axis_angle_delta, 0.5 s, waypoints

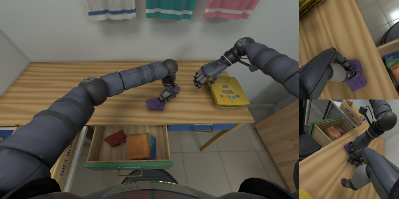R 554 -284 928, -2 7 -100, -27 96 7, 50, tips 15 14 124, 21 79 126, 4 80 125, -13 80 122, -28 82 109. L 512 -66 841, -14 54 -83, -19 81 56, 0, tips 14 -39 125, 19 -53 126, 5 -50 125, -12 -47 121, -28 -49 110. Base. Head 0 54. Camera 123 0 1403, 58 0 -81, 0 -100 0

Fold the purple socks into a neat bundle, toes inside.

right position: 0.0 0.0 0.0; gripper: 5.0; thumb: 0.0 0.0 0.0; index: 0.0 0.0 0.0; middle: 0.0 0.0 0.0; ring: 0.0 0.0 0.0; little: 0.0 0.0 0.0
left position: 0.0 -0.8 -0.6; rotation: 0.97 0.24 0.00 2.2; thumb: 0.5 -3.3 -1.6; index: 0.1 1.9 -0.8; middle: 0.0 0.9 -0.5; ring: 0.0 0.0 0.0; little: 0.0 0.0 0.0
